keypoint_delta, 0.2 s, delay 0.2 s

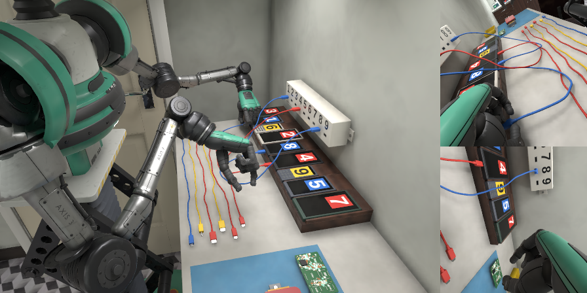R 31 425 523, 27 76 -59, 91 0 41, 11, tips 15 29 124, 15 66 125, 6 43 74, -10 40 66, -22 39 59. L 59 536 1015, -12 98 -13, -29 9 95, 7, tips 18 -32 106, 18 -64 108, 6 -43 73, -10 -41 64, -22 -39 58. Base. Camera 1418, -3 52 85, 100 6 0

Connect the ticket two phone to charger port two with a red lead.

R500500500t500500500i500500500m500500500r500500500l500500500 L499482499502499496499499505t500500500i500501500m500500501r500500502l500500501 B500500500
